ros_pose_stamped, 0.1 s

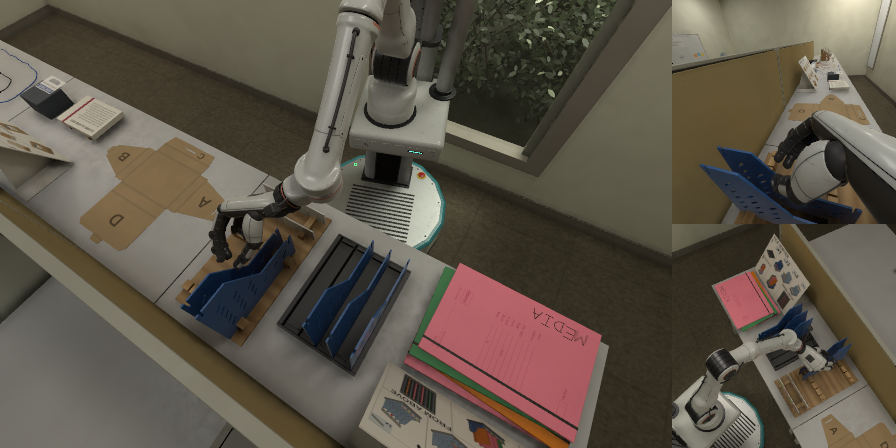R 699 -258 199, 63 -21 -75, -30 -95 2, 19, tips 21 46 176, 33 86 178, 9 87 178, -14 57 94, -30 55 84. Base. Camera 929 84 874, -47 -17 -86, -25 97 -5
pose: {position: {x: 0.6992, y: -0.2577, z: 0.1994}, orientation: {x: 0.924, y: -0.137, z: 0.351, w: 0.064}}
gripper: {position: 0.0187}
thumb: {thumb_x: 0.0209, thumb_y: 0.0465, thumb_z: 0.1764}
index: {index_x: 0.0332, index_y: 0.0862, index_z: 0.1776}
middle: {middle_x: 0.0095, middle_y: 0.0867, middle_z: 0.1780}
ring: {ring_x: -0.0138, ring_y: 0.0573, ring_z: 0.0937}
little: {little_x: -0.0305, little_y: 0.0553, little_z: 0.0845}
base: {forward: 0.0000, left: 0.0000, turn_left: 0.000}

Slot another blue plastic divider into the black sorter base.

pose: {position: {x: 0.7039, y: -0.2595, z: 0.1934}, orientation: {x: 0.924, y: -0.137, z: 0.351, w: 0.064}}
gripper: {position: 0.0183}
thumb: {thumb_x: 0.0210, thumb_y: 0.0472, thumb_z: 0.1764}
index: {index_x: 0.0332, index_y: 0.0858, index_z: 0.1777}
ring: {ring_x: -0.0138, ring_y: 0.0573, ring_z: 0.0933}
little: {little_x: -0.0302, little_y: 0.0552, little_z: 0.0845}
